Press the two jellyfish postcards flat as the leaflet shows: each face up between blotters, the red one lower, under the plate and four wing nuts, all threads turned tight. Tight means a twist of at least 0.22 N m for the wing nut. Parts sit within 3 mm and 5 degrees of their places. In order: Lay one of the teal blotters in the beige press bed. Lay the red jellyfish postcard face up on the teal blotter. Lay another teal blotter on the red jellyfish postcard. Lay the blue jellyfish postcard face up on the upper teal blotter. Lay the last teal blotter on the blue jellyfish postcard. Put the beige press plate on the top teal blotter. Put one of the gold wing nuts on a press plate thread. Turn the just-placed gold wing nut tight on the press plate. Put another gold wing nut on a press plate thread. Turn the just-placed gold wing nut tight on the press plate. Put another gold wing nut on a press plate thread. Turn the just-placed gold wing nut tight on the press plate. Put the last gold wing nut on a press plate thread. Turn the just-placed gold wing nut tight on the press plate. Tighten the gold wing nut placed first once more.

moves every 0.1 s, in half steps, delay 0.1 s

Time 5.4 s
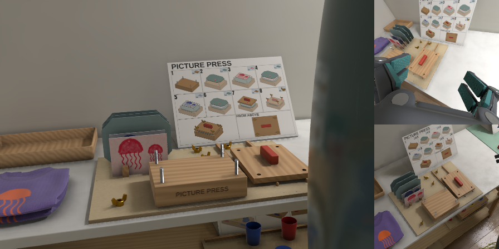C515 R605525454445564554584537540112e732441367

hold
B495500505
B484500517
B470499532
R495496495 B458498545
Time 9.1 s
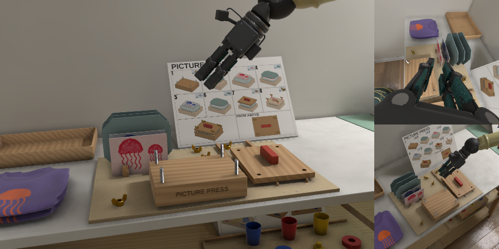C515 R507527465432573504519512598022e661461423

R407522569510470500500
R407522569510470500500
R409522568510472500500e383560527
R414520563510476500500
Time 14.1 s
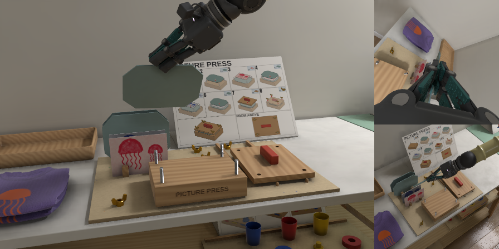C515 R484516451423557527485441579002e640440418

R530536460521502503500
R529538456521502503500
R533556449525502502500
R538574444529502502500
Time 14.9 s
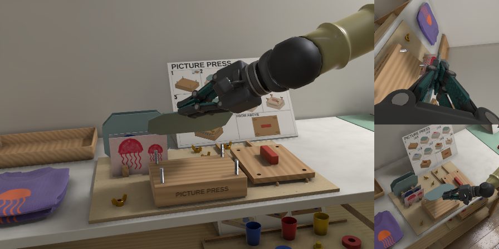C515 R499540430422540548490417554002e655478430

R503532495
R502514498
hold
hold
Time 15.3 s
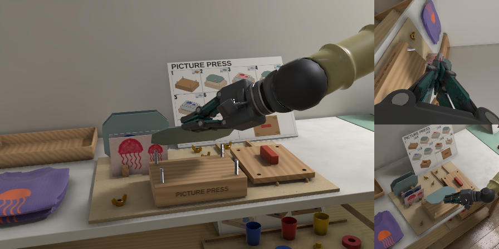C515 R500546429422539550490415552002e655486432

R498518500
R498536500502500502500
R498540502
R499536504
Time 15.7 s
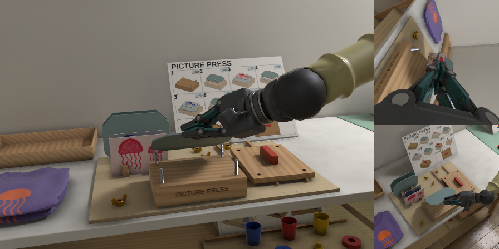C515 R500551429422538550491415551002e655489433

R499528504
R499522504
R498512502
hold
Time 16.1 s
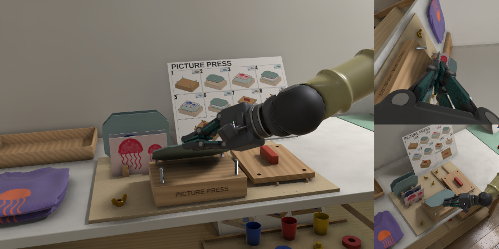C515 R500557430422538550491415551002e654495433

hold
hold
R498500502500500502512
hold
hold
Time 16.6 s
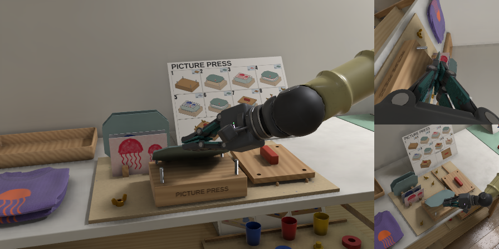C515 R500557430422538550491414551005e654496433

hold
R500512492
R502534481
R502550475
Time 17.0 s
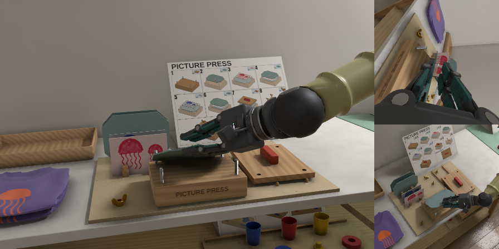C515 R500558430422538550492414551018e654497433

R503554479
R503542479e497542503
R506522472e498528500
R506504466e496510501
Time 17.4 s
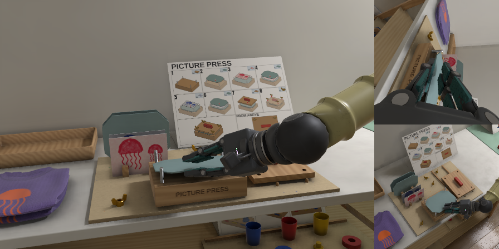C515 R501568425422537550492414551018e653506434

R507494459e494502501
R507478459e497492503
R505462468
R503464479
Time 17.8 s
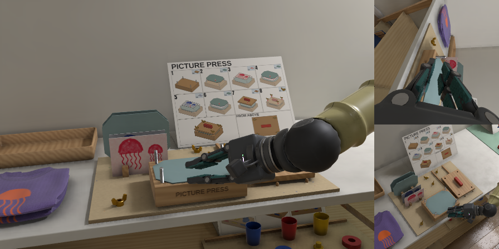C515 R503567416422537550492414551018e652507434

hold
hold
hold
hold
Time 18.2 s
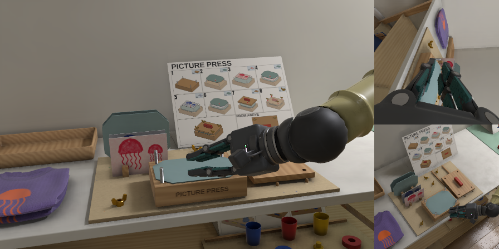C515 R503562414422537550492414551018e651504434

R499492513510490491500
R497484530521478485500
R496478546530470477500
R495474557538462471500
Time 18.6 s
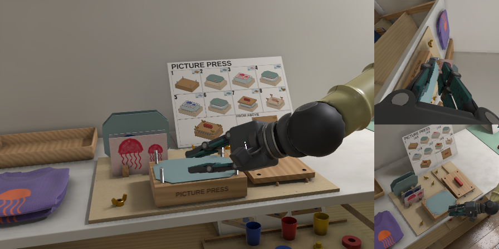C515 R503561417420538547483411543018e653497434

R491468570548450466500
R493470577556444465503
R495476587562438465500
R494486590563436469500
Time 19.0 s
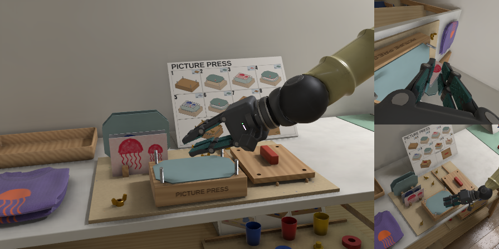C515 R501555432416543532454411498020e653471429

R493498588562436474500
R493508586563436477500
R493520584564434483500
R494530581561434488500
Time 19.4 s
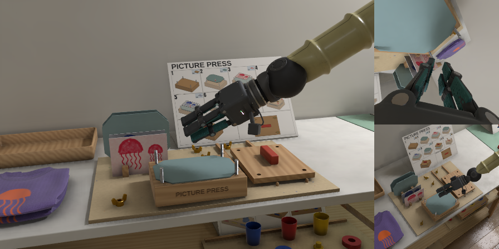C515 R499554451414549512456438435021e652465427

R497538577556440493500e512628526
R498538570551446499500e497620521
R493536559546450502500e489606515
R494536553541454501500e480592511
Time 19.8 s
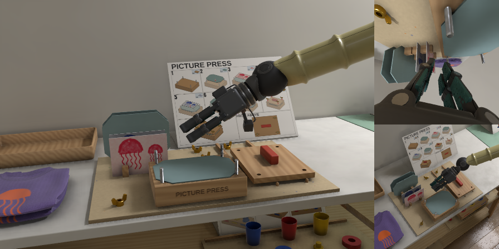C515 R498562468415553494493477403021e654492433

R486534538529466502500
R475528516515484501500
R473518500506496501500
R485508495
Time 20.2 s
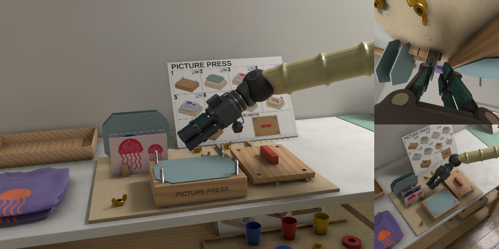C515 R495569477418555484519499402021e648507435

hold
hold
hold
hold
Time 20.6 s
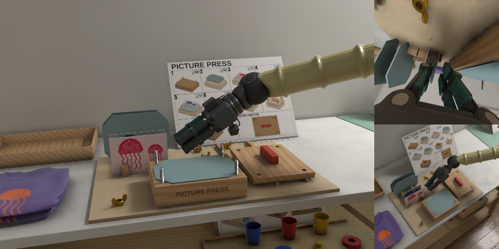C515 R494570477418555485518500402021e646508436

hold
hold
R498498498
R498498498
hold
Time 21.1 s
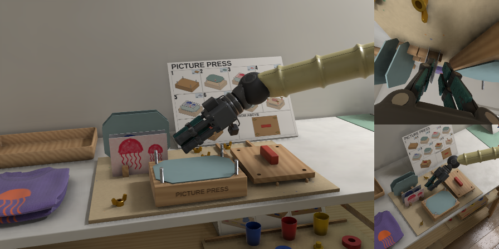C515 R493570477418555485518500402021e646507436

hold
R485512495500498500500
R468524493
R461526492
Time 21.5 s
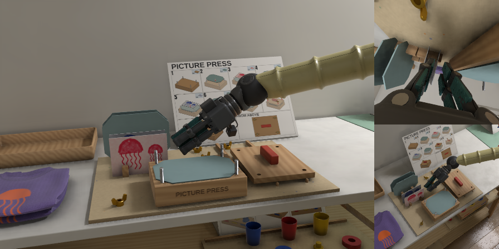C515 R491572476418555484519500402021e645508436

R468522493502500502500
R482512494
hold
R500498500
